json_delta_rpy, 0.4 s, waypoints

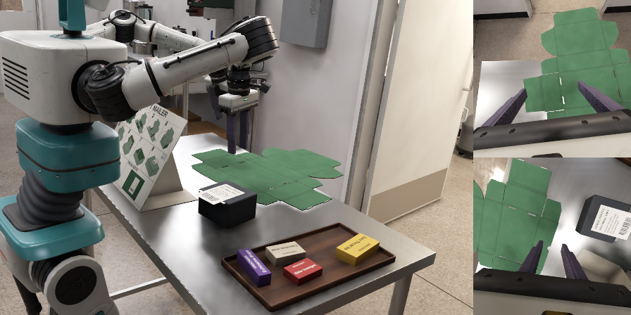R 495 -142 149, 6 0 -100, -98 -16 -6, 46. L 651 63 159, 38 0 -92, 0 -100 -1, 128. Base. Camera -368 -1053 573, 65 68 -34, 74 -67 7

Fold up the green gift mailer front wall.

{"right": {"position": {"x": 8.3, "y": 8.2, "z": -73.1}, "rotation": {"roll": 0.6, "pitch": -0.5, "yaw": -13.6}}, "left": {"position": {"x": 17.2, "y": -44.5, "z": -93.1}, "rotation": {"roll": -0.2, "pitch": 1.4, "yaw": -0.3}}, "base": {"forward": 0.1, "left": 0.0, "turn_left": 0.0}}
